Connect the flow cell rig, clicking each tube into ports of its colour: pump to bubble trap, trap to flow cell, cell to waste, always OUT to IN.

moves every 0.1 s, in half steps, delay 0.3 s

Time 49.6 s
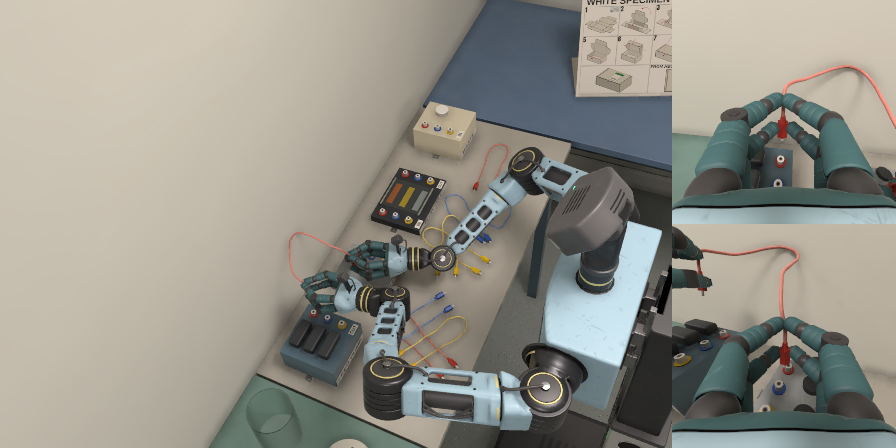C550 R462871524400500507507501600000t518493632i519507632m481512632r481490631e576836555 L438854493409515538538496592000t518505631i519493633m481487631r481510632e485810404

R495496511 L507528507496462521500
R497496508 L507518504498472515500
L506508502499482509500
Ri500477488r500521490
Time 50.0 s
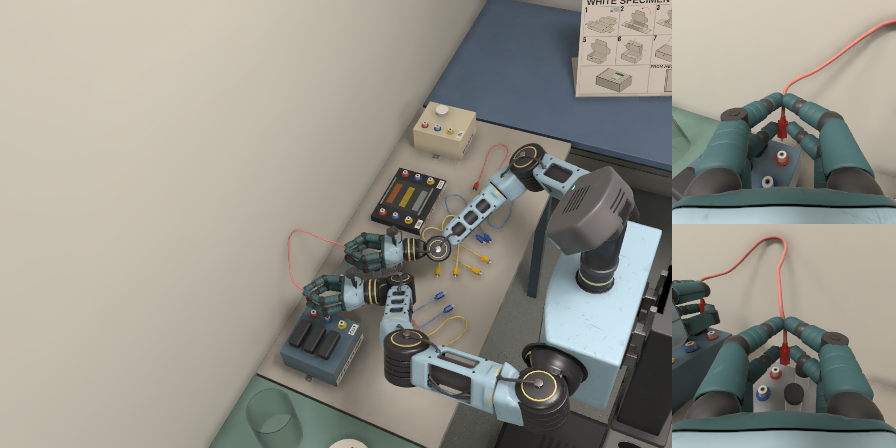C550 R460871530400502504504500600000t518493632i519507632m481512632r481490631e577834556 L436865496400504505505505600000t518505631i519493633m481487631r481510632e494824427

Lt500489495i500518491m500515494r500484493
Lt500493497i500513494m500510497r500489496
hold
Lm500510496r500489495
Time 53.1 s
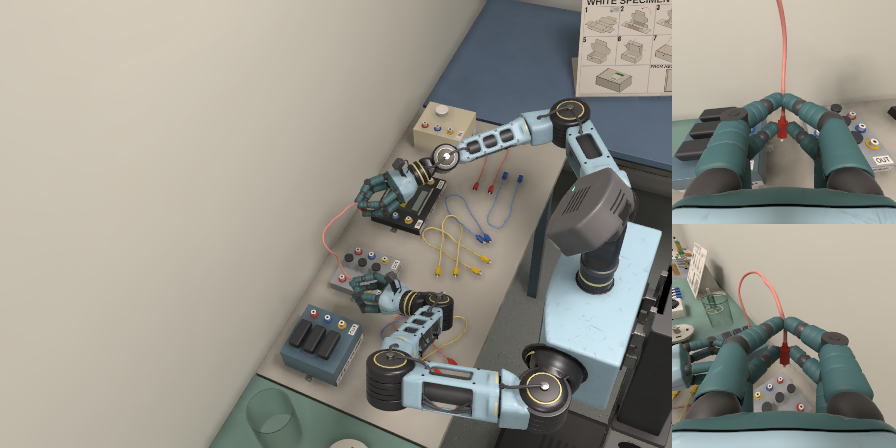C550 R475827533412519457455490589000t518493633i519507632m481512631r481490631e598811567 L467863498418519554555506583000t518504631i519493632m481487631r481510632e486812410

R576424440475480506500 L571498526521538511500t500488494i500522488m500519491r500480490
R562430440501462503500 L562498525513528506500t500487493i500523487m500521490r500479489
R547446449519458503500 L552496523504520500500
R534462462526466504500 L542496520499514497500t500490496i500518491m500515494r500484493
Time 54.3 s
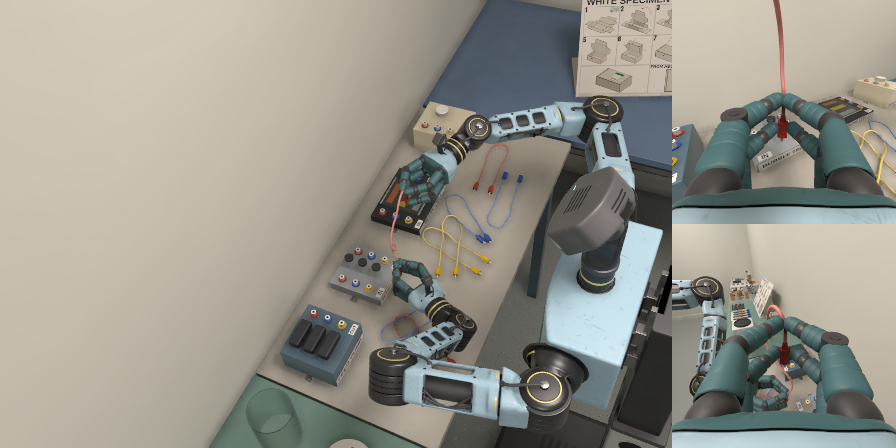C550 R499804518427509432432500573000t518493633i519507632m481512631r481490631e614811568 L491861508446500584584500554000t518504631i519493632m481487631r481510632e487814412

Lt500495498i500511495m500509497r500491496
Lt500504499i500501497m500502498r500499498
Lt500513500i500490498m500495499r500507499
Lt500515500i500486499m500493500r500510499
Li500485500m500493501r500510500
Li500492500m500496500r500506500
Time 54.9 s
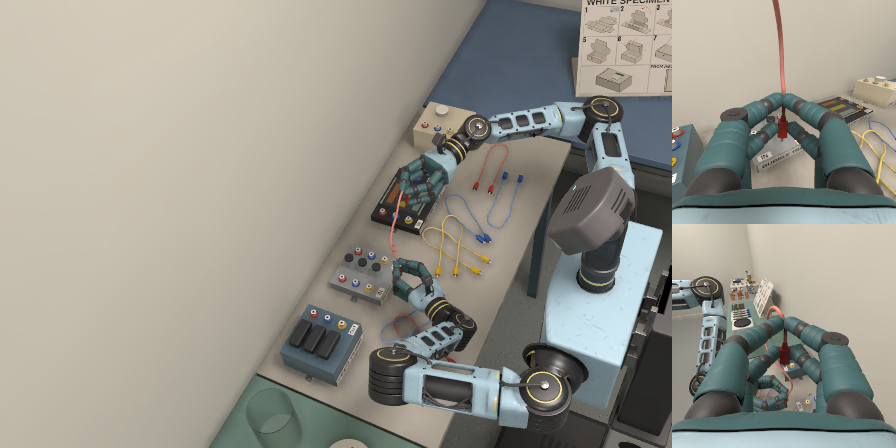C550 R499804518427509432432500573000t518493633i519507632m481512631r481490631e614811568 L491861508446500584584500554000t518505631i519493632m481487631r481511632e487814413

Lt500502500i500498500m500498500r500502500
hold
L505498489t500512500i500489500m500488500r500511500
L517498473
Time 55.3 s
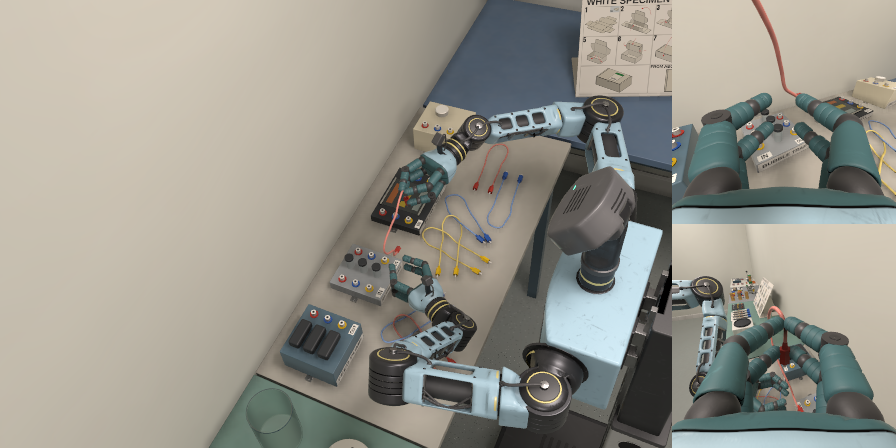C550 R499804518427509432432500573000t518493633i519507632m481512631r481490631e614811568 L491861508446500584584500554025t518520631i519479631m481480631r481521631e487814413

L530498453
L544498431
L549498422
L547498426
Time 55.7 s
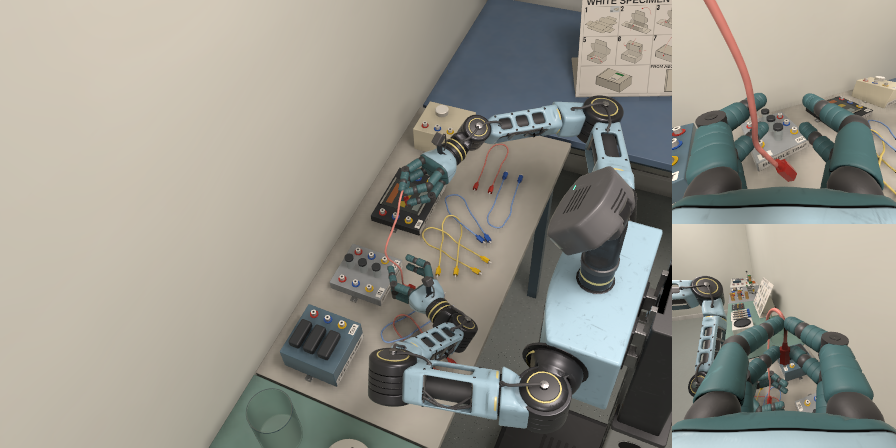C550 R499804518427509432432500573000t518493633i519507632m481512631r481490631e614811568 L492861507446500584584500554041t518529631i519472631m481472631r481528631e486814412

L535500444
L522500466
L508500484
hold
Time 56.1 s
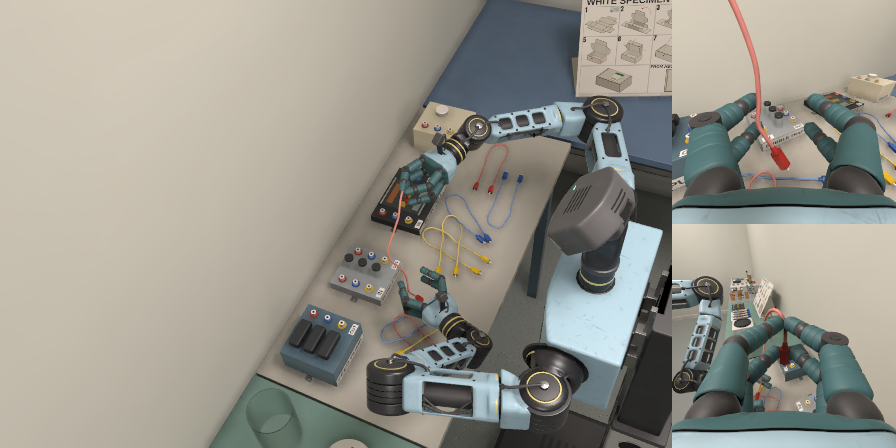C550 R499804518427509432432500573000t518493633i519507632m481512631r481490631e614811568 L500861495446501584584500554048t518532631i519468631m481468631r481532631e485815407

hold
hold
hold
hold
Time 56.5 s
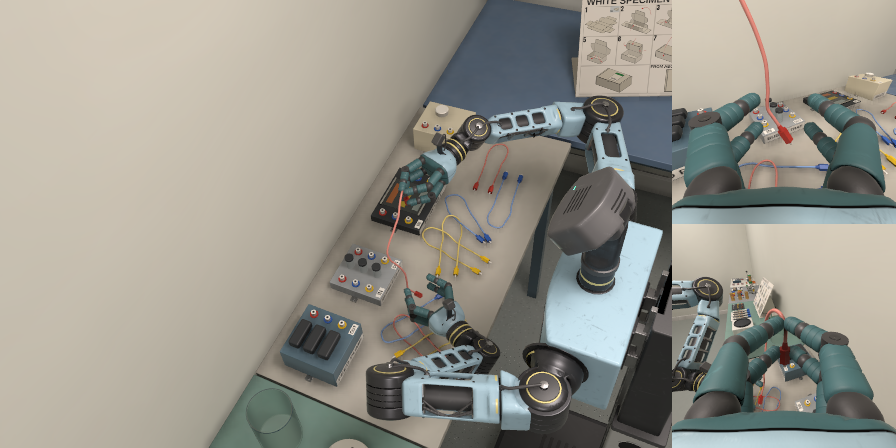C550 R499804518427509432432500573000t518493633i519507632m481512631r481490631e614811568 L502861491446500584584500554048t518532631i519468631m481468631r481532631e485816405

hold
hold
hold
hold
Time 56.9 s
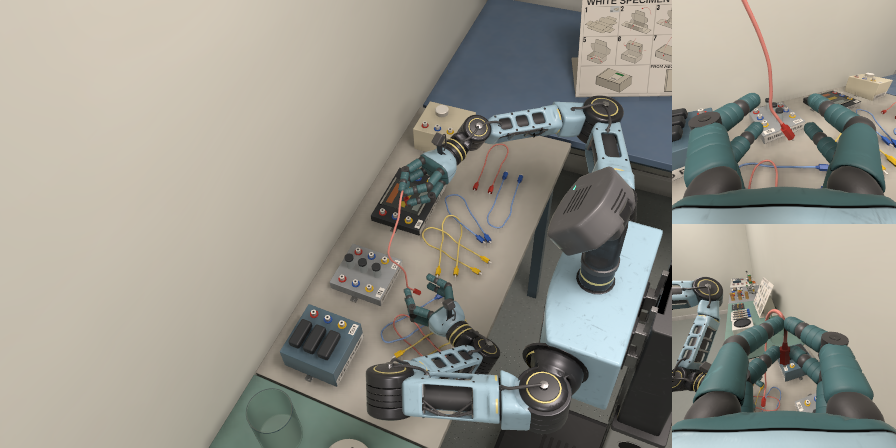C550 R499804518427509432432500573000t518493633i519507632m481512631r481490631e614811568 L502861491446500584584500554048t518532631i519468631m481468631r481532631e485816405

hold
hold
hold
hold
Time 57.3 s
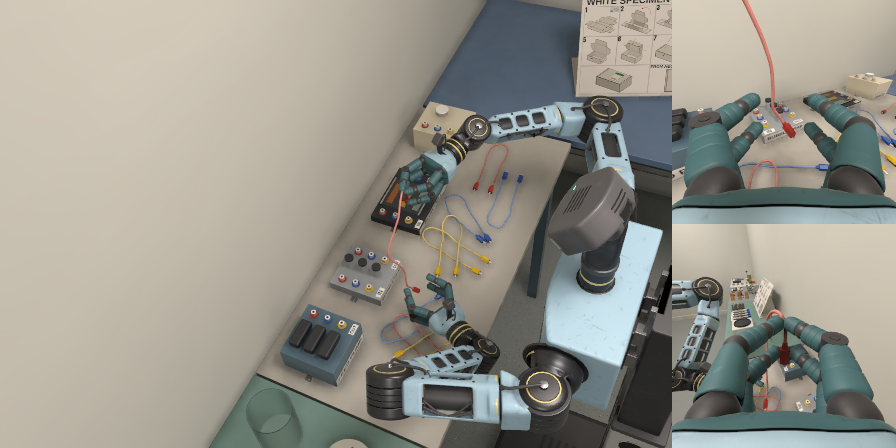C550 R499804518427509432432500573000t518493633i519507632m481512631r481490631e614811568 L502861491446500584584500554048t518532631i519468631m481468631r481532631e485816405

hold
hold
hold
Ri500478488
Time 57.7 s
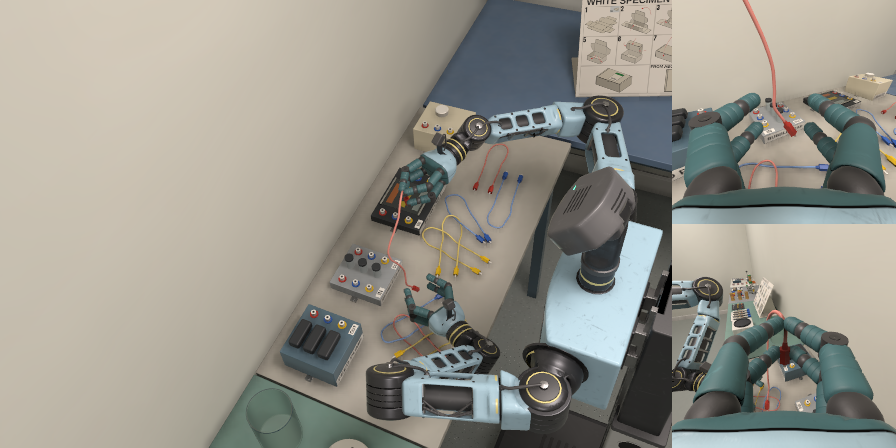C550 R499804518427509432432500573000t518493633i519507632m481512631r481490631e614811568 L502861491446500584584500554048t518532631i519468631m481468631r481532631e485816405

hold
hold
hold
hold
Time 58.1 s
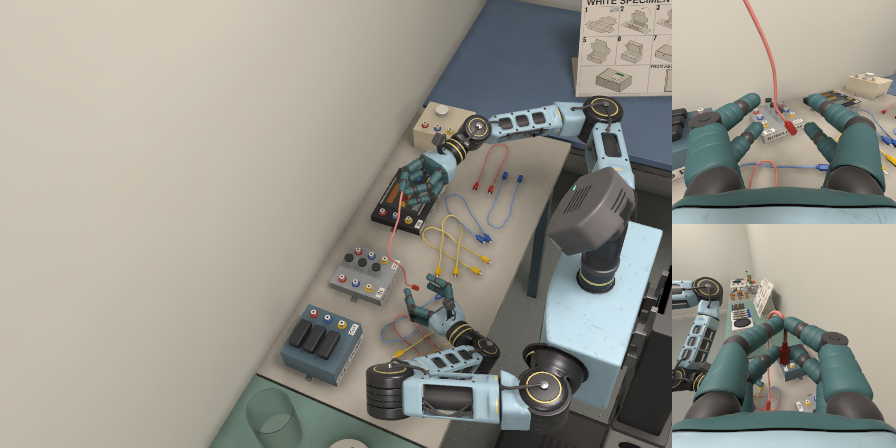C550 R499804518427509432432500573000t518493633i519507632m481512631r481490631e614811568 L502861491446500584584500554048t518532631i519468631m481468631r481532631e485816405

hold
hold
hold
hold
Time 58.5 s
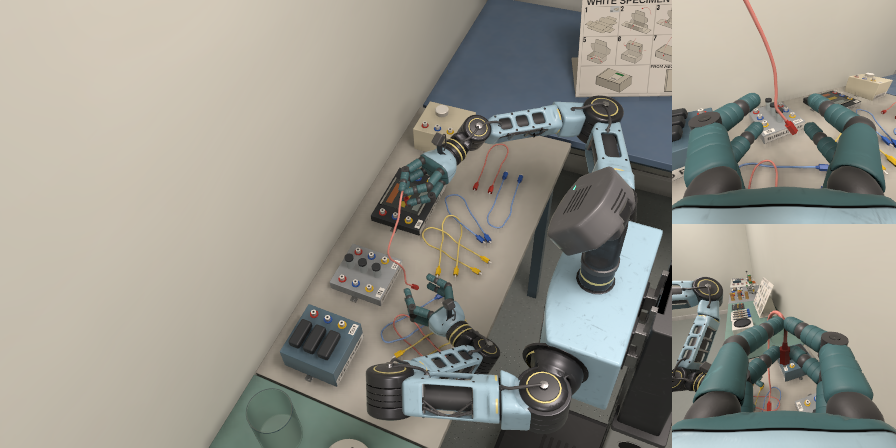C550 R499804518427509432432500573000t518493633i519507632m481512631r481490631e614811568 L502861491446500584584500554048t518532631i519468631m481468631r481532631e485816405

hold
hold
hold
hold
hold
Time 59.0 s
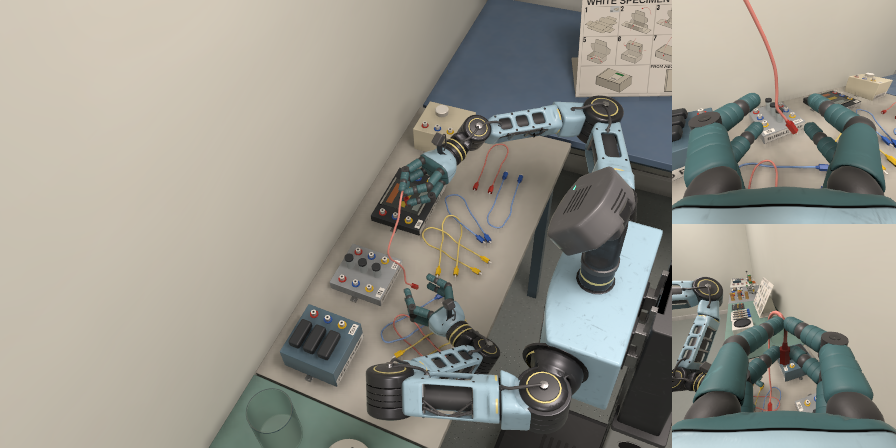C550 R499804518427509432432500573000t518493633i519507632m481512631r481490631e614811568 L502861491446500584584500554048t518532631i519468631m481468631r481532631e485816405

L504502498506492490500t500489500i500511500m500511500r500489500
L506504499510484480500t500497500i500504500m500504500r500496500
L508508498518476469500t500493499i500511498m500511498r500489498
L510510499520470461500t500495500i500505500m500505500r500495500
L511510498526466455500t500495500m500505500
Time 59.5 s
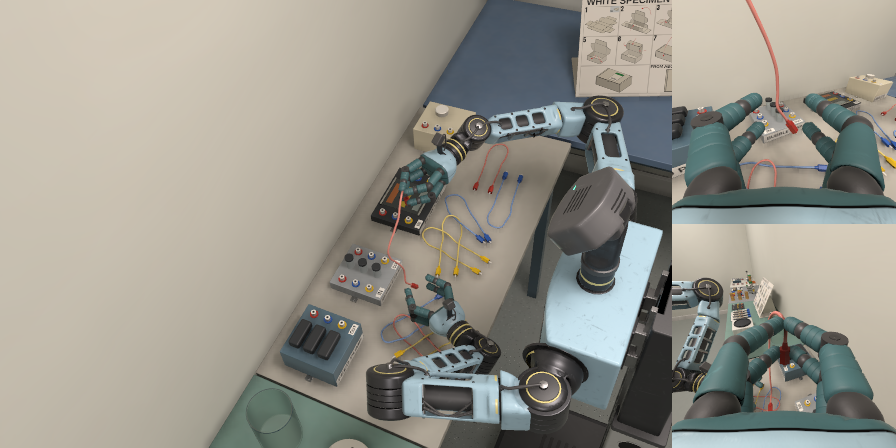C550 R499804518427509432432500573000t518493633i519507632m481512631r481490631e614811568 L502861491444501583583497556039t518527631i519472631m481472631r481528631e485816406

L513512499528466456500t500499500i500501500m500502500r500498500
L515522502532474461500t500494498i500510497m500510497r500490497
L519528507531484470500t500497499i500504499m500504499r500496499e532576506
L516526508525488483500t500493498i500510497m500509497r500490497e531570500
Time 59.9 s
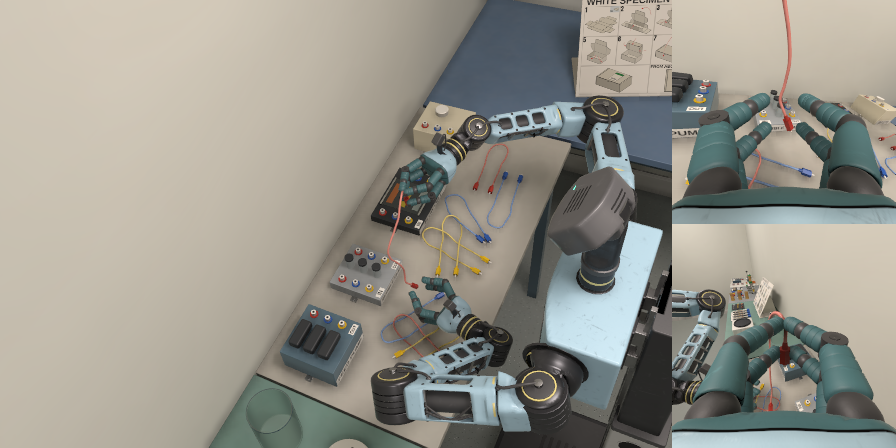C550 R499804518427509432432500573000t518493633i519507632m481512631r481490631e614811568 L503863492431505572568471567028t518522631i519478631m481478631r481522631e487826408

L513518506514490492500t500502502i500496502m500496502r500504502e528556501
Lt500503502
L506504499502496501500
hold
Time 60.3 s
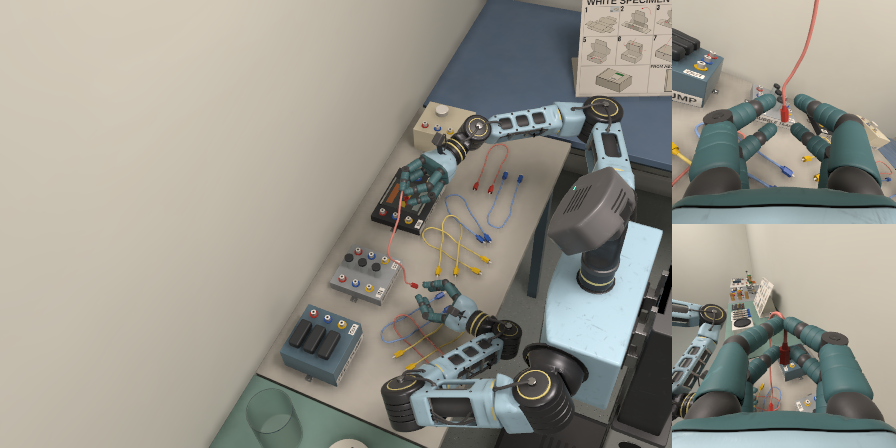C550 R499804518427509432432500573000t518493633i519507632m481512631r481490631e614811568 L506867493424506565554450568015t518517629i519485629m481485629r481514629e492838410

hold
Lr500501500
hold
hold
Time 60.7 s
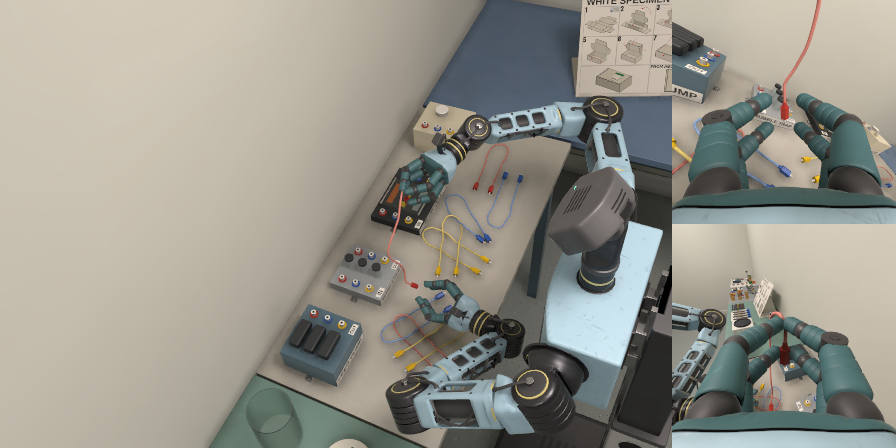C550 R499804518427509432432500573000t518493633i519507632m481512631r481490631e614811568 L506868493423505563552449568024t518520631i519480631m481480631r481520631e494842410

L494500506499500497500t500503500i500497500m500497500r500503500
L488500511499498494500
L482500517497498493500i500498500
L480500520497498493500
L477500521
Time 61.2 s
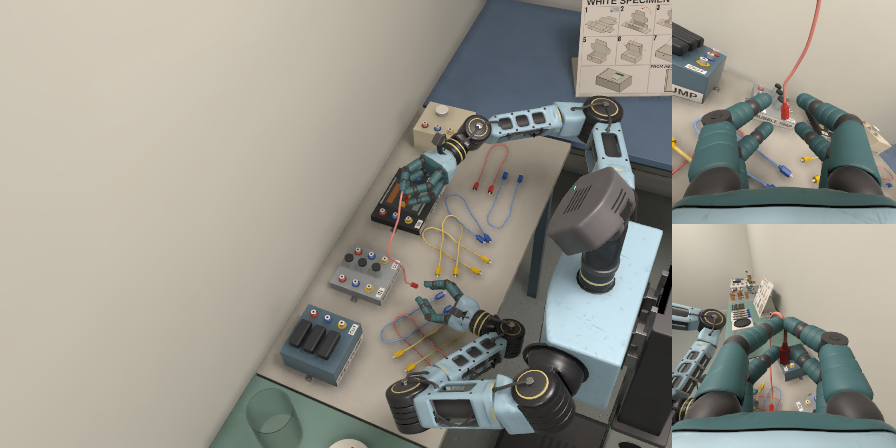C550 R499804518427509432432500573000t518493633i519507632m481512631r481490631e614811568 L506868493423506563552449568026t518521631i519479631m481479631r481521631e494842410

L475500520
L481502514
L485500509
hold
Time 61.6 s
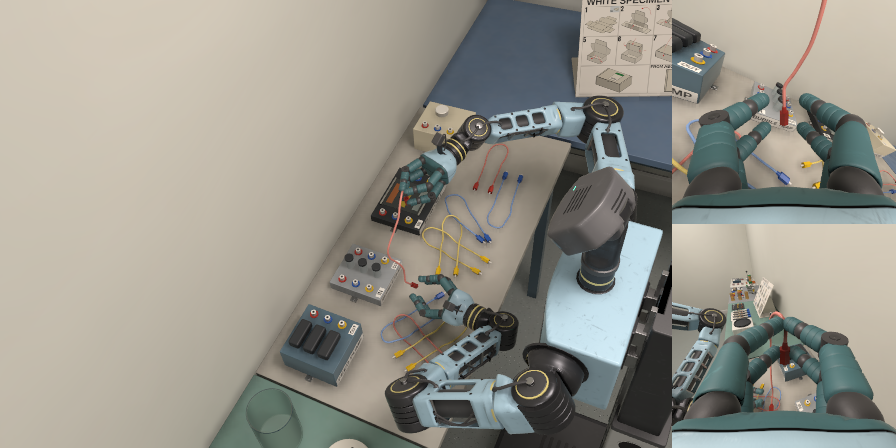C550 R499804518427509432432500573000t518493633i519507632m481512631r481490631e614811568 L503869497422509562550449570030t518523631i519477631m481477631r481523631e494841411

hold
hold
L501500498
hold
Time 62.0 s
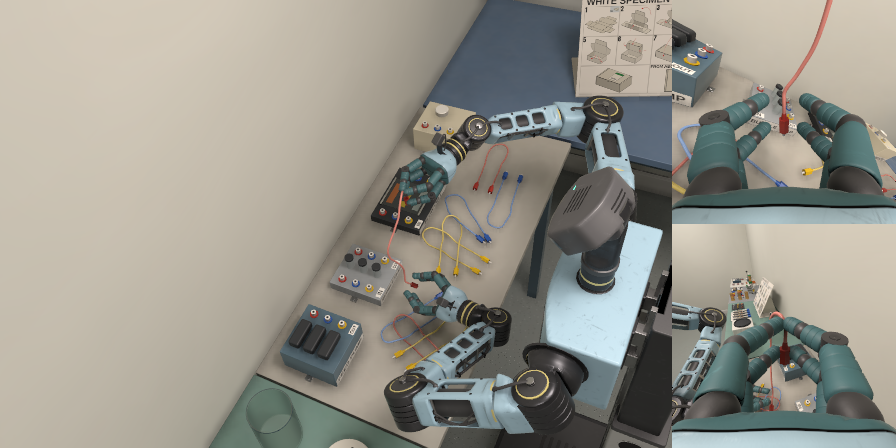C550 R499804518427509432432500573000t518493633i519506632m481512631r481490631e614811568 L500869499422510562549448570030t518523631i519477631m481477631r481523631e494841411

hold
L501500498t500496499i500505499m500505499r500495499
L501502498498500499500t500489497i500516495m500516495r500484495
L502502501t500494498i500508498m500508498r500492498
L501504503497500498500t500502501i500497501m500497501r500503501
L494502506
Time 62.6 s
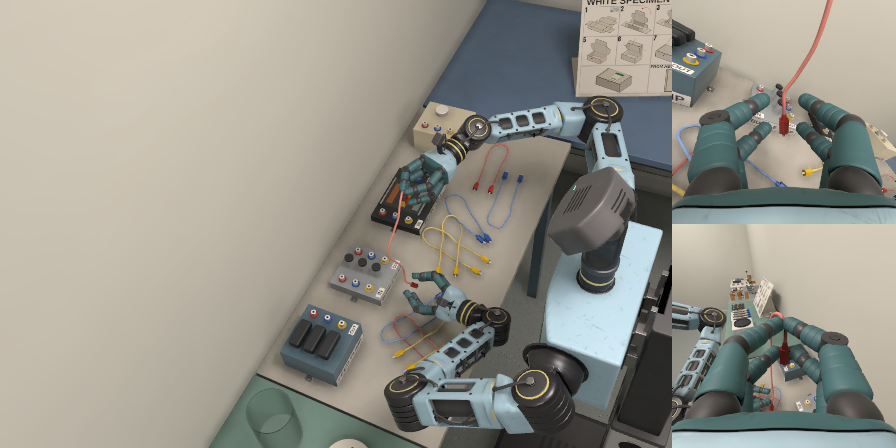C550 R499804518427509432432500573000t518493633i519506632m481512631r481490631e614811568 L500869500422510562549449570025t518521631i519479631m481479631r481521631e494841411

L486502510
L486500510
L490500508
L493500503
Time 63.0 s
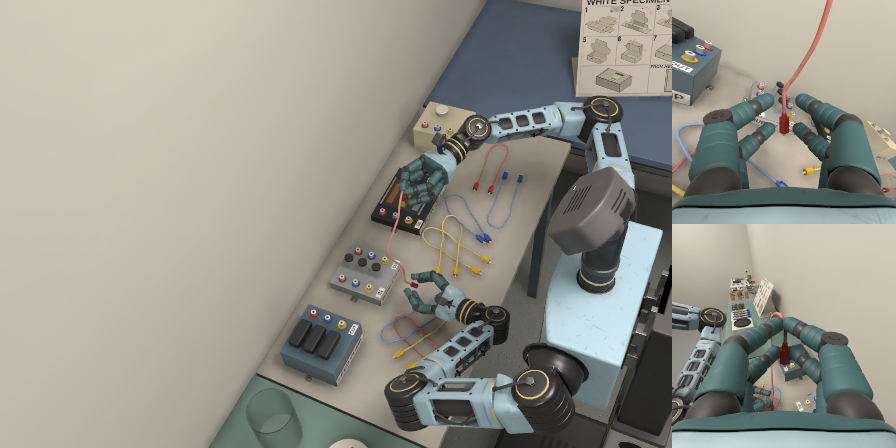C550 R499804518427509432432500573000t518493632i519506631m481512631r481490631e614811568 L499870501422512562549449571022t518520631i519481631m481481631r481519631e494841412

hold
hold
hold
Lt500494500i500505500m500505500r500495500
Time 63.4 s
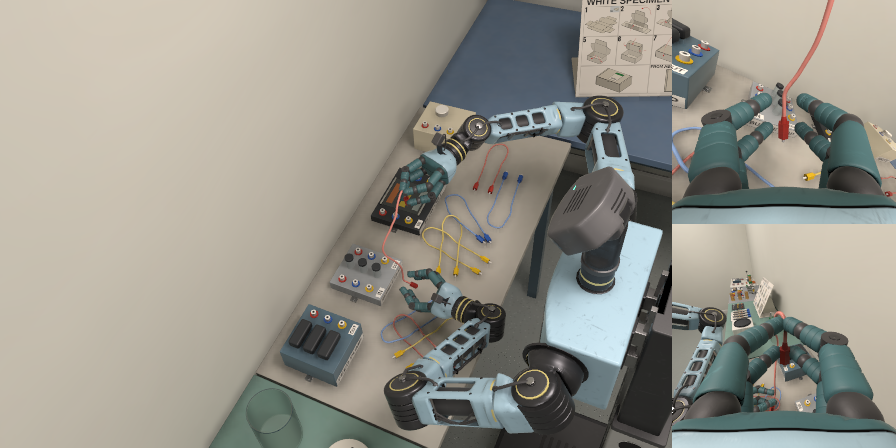C550 R499804518427509432432500573000t518494632i519506631m481512631r481490631e614811568 L497870502422512562549449571025t518520631i519480631m481480631r481521631e494840412

hold
Lt500494500i500505500m500505500r500495500
Lt500494500i500505500m500505500r500495500
Lt500494500i500505500m500505500r500495500
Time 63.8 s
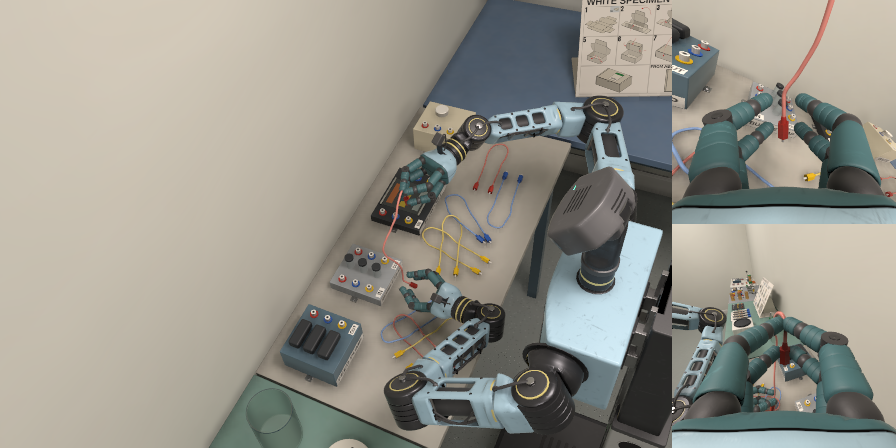C550 R499804518427509432432500573000t518494632i519506631m481512631r481490631e614811568 L497870502422512562549449571020t518518631i519482631m481482631r481519631e494840412

Lt500494500i500505500m500505500r500495500
Lt500494500i500505500m500505500r500495500
Lt500494500i500505500m500500499r500500499
Lt500494499i500505500m500500499r500500499
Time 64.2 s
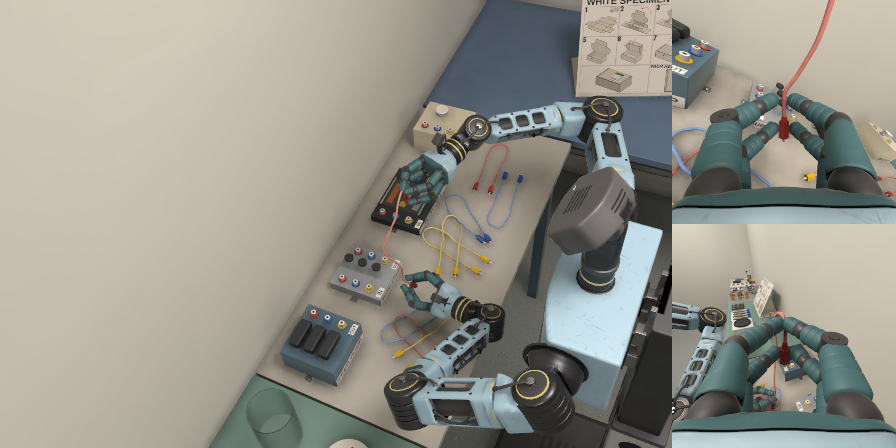C550 R499804518427509432432500573000t518494632i519506631m481512631r481490631e614811568 L497870502422512562549449571006t518510631i519488631m481487631r481513631e494840412

Lt500493499i500506499
Lt500497499i500507499
Lt500485492i500521489m500519492r500481492
Lt500474483i500537474m500535478r500465478
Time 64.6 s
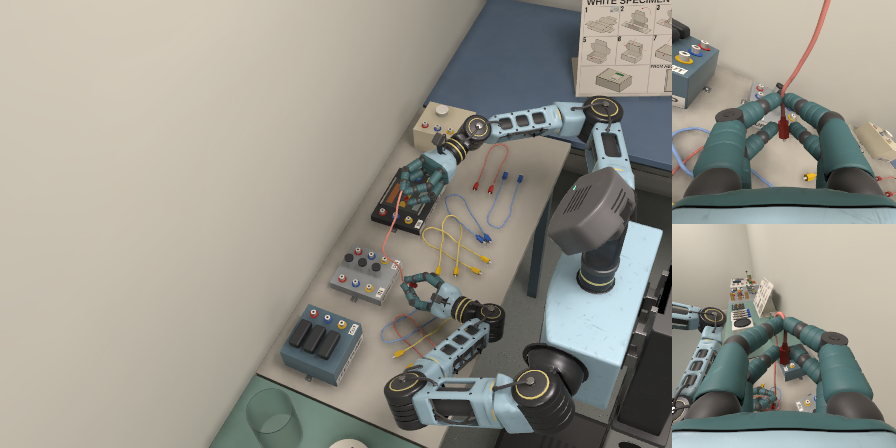C550 R499804518427509432432500573000t518494632i519506631m481512631r481490631e614811568 L497870502422512562549449571000t518506632i519490632m481487631r481513631e494840412

Lt500465473i500546458m500544464r500456464
hold
hold
Lt500467475i500545460
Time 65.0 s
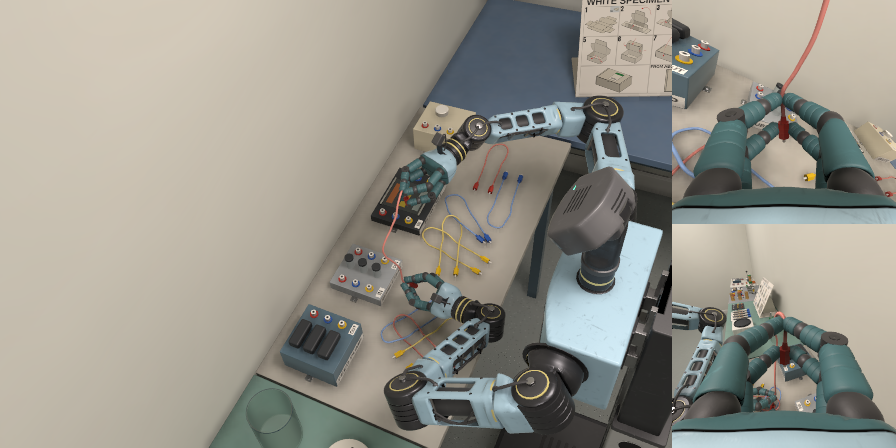C550 R499804518427509432432500573000t518494632i519506631m481512631r481490631e614811568 L497870502422512562549449571000t518506632i519490632m481489630r481511630e494840412

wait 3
R488518507499504497500 L483496494499500502500t500471480i500540468m500538472r500462472
R475542517497510493500 L462492490498498503500t500475484i500536475m500533479r500467479
R456570531494520484500 L438488486494492510500t500478486i500532479m500529482r500471482
R445590538492528476500 L421486483489484517500t500480488i500529482m500526485r500474485
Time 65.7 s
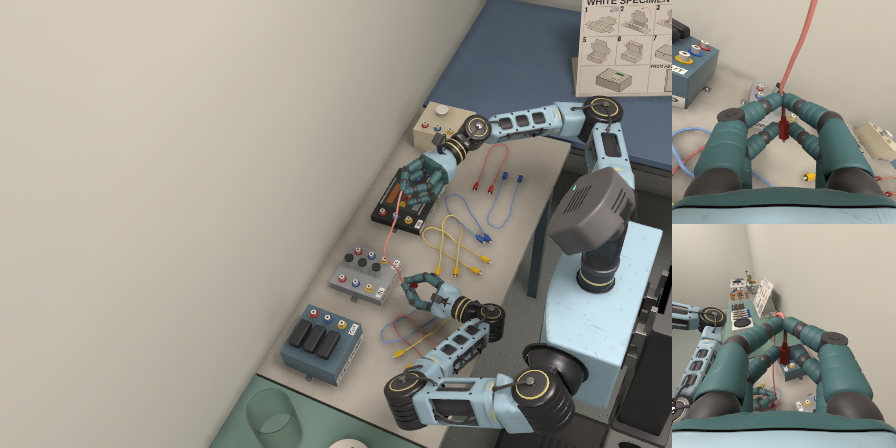C550 R499804518427509432432500573000t518494632i519506631m481512631r481490631e614811568 L497870502422512562549449571000t518504632i519491632m481489630r481511630e494840412

R440602545490538475500 L414484483483478523500t500481490i500527484m500524487r500476487
R439606547491544477500 L412482482479474525500t500482490i500526485m500523488r500477488
R440608545496548488500 L411482484476474527500t500483491i500525486m500522489r500478489
R440610545503550499500 L410484485473474528500m500521489r500479489
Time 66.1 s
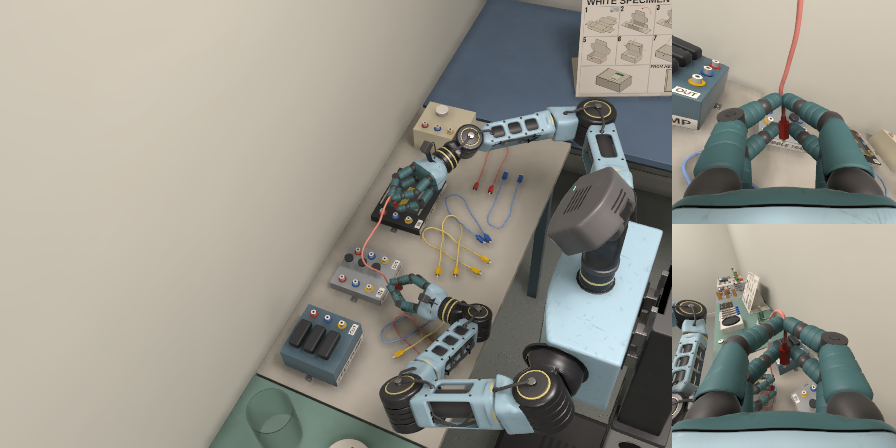C550 R491816524421514440441509580000t518494632i519506631m481512631r481490631e611813568 L486869500418509557548456576000t518505632i519491632m481489631r481511631e492838409

R442612539511550512500 L407486486472476525500t500484492i500524487m500521490r500480490
R442614534519550519500 L405488489473476521500m500520490
R440616523527548522500 L404490491474476514500i500523488
R439618511527546522500 L403490493476474508500
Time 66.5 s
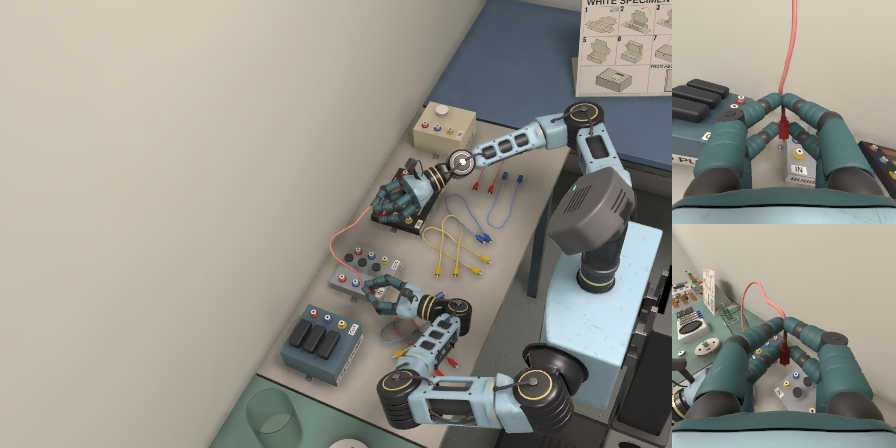C550 R482832531410518460462515591000t518494632i519506631m481512631r481490631e606814568 L472866498411504545542472586000t518504632i519491632m481489631r481511631e490834410

R435616490518542521500 L403494493480472506500t500485492r500481491
R438612470506536520500 L404494494485470502500m500519491
R448592459498524515500 L418498495489470502500
R461568461495512508500 L433502497492470502500i500522488
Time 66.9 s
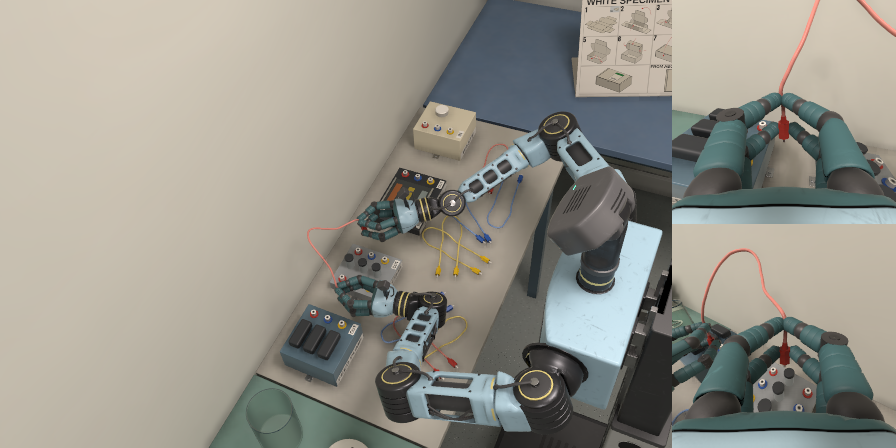C550 R469854537401509490490499600000t518494632i519506631m481512631r481490631e594819566 L454864496404501530529492595000t519504632i519490632m481489631r481511631e490832412

R479538473 L457510501493466507500
R492518486 L475516503491464513500
R499506494 L491518504490468515500
L501514503491474513500
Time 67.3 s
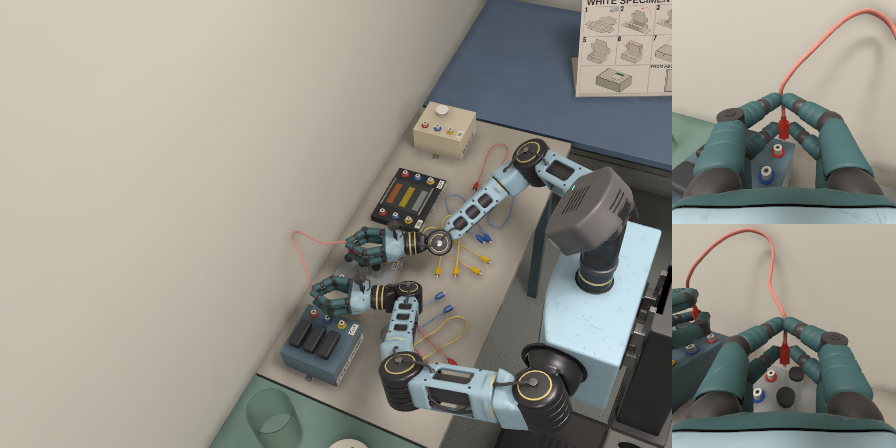C550 R460869532400501503503499600000t518494632i519506631m481512631r481490631e579832558 L439864496401500512512499599000t519504632i519490632m481489631r481511631e492832418

L504508500495484508500
L506504499
hold
hold
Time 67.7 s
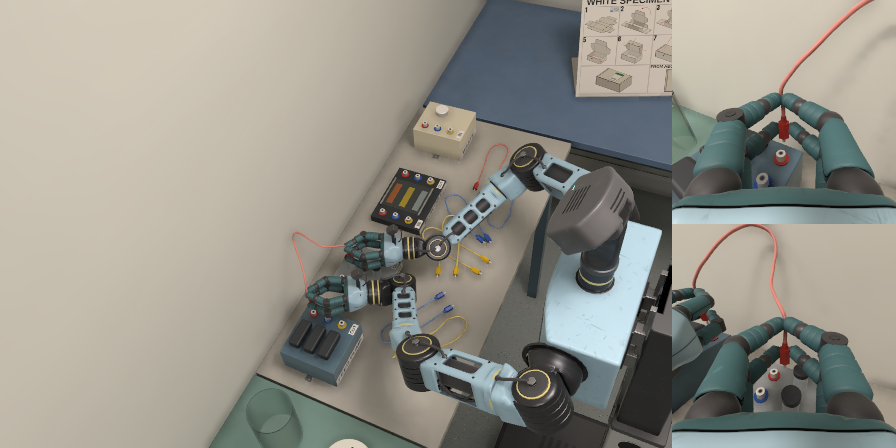C550 R460871531400501503503500600000t518494632i519506631m481512631r481490631e577834556 L437867496400492494494505600000t519504632i519490632m481489631r481511631e501836430

hold
L500504496t500482490i500527484m500524487r500476487
L500510493t500473482i500539471m500536475r500464475
L498512489t500468475i500545460m500543465r500457465
L498510489m500543464r500457464
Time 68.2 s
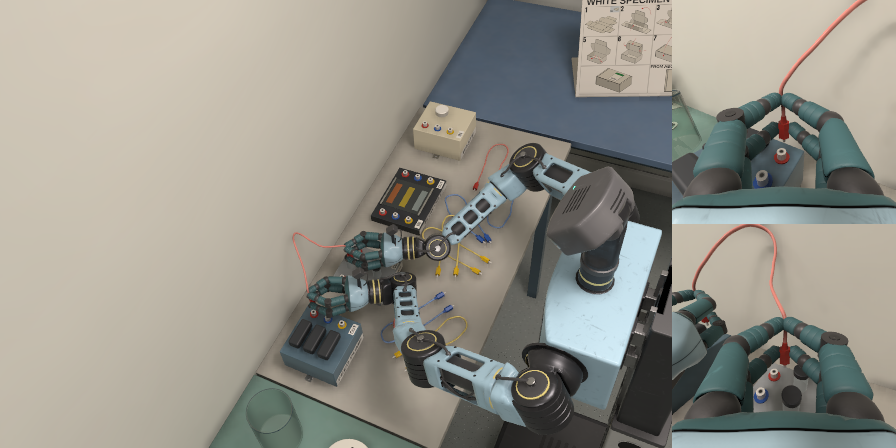C550 R460871531400501503503500600000t518494632i519506631m481512631r481490631e577834556 L437868496401491492492505600000t519504632i519490632m481489631r481511631e503837433

L498510492501498498500t500468475
L500514496i500545459
L502514497
L502512497500500500500
